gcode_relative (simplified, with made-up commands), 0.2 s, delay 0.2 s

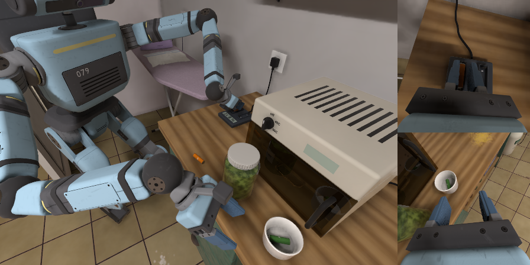R 870 -313 138, 82 8 -57, 10 -100 0, 59. L 693 272 56, 44 68 -59, 84 -54 0, 19. Camera 896 -491 525, -37 67 -64, 88 48 -1

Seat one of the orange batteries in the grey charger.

T2 G91 G1 X3.4 Y-2.0 Z-6.7
